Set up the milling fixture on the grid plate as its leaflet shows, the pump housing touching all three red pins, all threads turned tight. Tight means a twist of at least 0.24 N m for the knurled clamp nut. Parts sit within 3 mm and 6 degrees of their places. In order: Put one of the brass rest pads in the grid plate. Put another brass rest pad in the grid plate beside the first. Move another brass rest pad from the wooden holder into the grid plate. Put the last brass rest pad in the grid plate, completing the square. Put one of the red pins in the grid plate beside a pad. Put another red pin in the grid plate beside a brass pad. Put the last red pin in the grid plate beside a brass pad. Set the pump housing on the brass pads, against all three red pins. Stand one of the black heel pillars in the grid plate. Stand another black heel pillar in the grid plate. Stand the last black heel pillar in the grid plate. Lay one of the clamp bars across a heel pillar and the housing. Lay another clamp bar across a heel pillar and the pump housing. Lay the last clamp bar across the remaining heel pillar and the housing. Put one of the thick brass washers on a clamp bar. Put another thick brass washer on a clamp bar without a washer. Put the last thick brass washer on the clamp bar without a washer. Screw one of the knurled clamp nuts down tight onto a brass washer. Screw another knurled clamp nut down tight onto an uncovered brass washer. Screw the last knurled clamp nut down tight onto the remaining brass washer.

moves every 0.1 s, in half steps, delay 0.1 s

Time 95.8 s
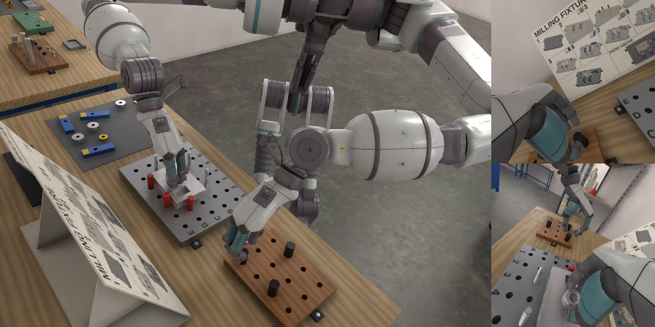C540 R472669434507600500542497409026t521533654i534579655m509580654e398595553 L521670383499600497565503576029t522467653i534417654m509417655e652599415

R500498496499496498500
hold
R500498496500498500500
hold
hold
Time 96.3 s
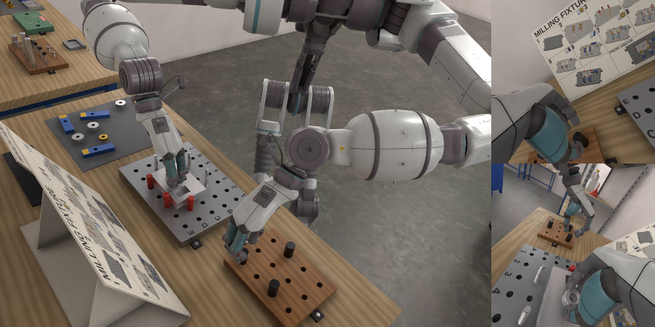C540 R471669434507600501544497410026t521533654i534579655m509580654e398595553 L521670383499600497565503576029t522467653i534417654m509417655e652599415

R501502497t501514497i498493498m500496498 L499516498502504499500
Rt500505499i499498499m500498499 L499530498503506501500
Rt500499500i500501500m500501500 L500534500501504502500
L501528497e501512502
R499502498i500501500m500501500 L501520497
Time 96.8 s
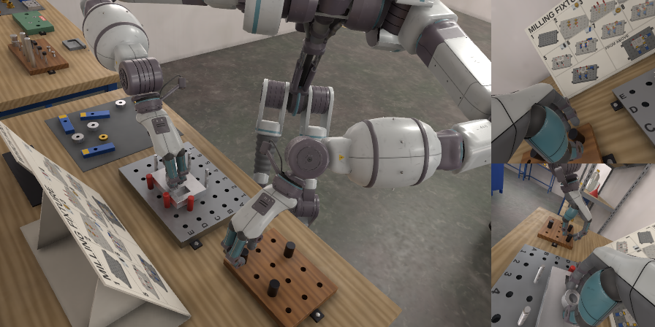C540 R472669434507600501544497410029t521531654i534580654m509580654e398594552 L521675383499600498567503574029t522467653i534417654m509417655e652602416

Rt500501500i500501500m500502500 L500512500
Rt500499499i500503500m500504500
Rt500495499i500507500m500507500
Rt500493499i500508500m500508500 L499500498
Rt500493500 Lt500497500i500502500m500504500
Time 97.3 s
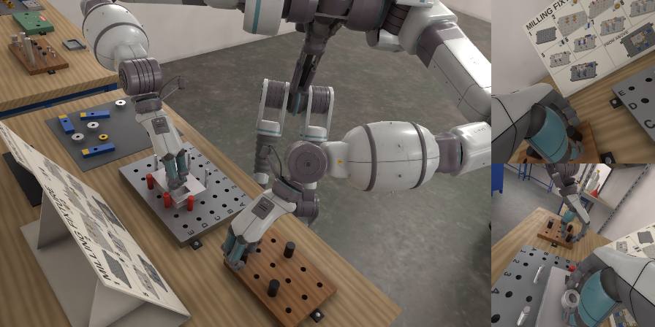C540 R471669434507600500544497410035t522529653i534584654m509585654e398595552 L521678383498600498567503574029t522467653i534417654m509417655e652603416

Ri500503500 Lt500495500i500504500m500505500
Lm500505500
Lt500496500i500504500m500505500
Rt499500500 Lt500497500i500504500m500505500
Lt500497500i500504500m500505500
